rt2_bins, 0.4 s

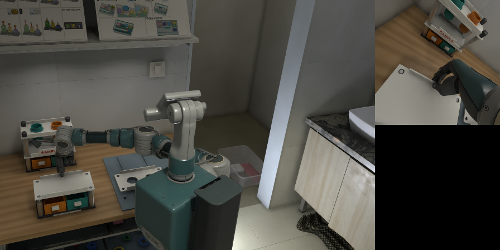R 708 48 116, -16 12 -98, 89 -40 -20, 0, tips 14 40 124, 23 52 125, 7 53 125, -10 43 56, -22 42 50. Base. Camera -563 638 1092, 61 -64 -47, -70 -71 7

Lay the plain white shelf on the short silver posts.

0 128 128 119 125 121 128 253 128 128 128 128 128 128 128 128 128 128 128 128 128 128 128 128 128 128
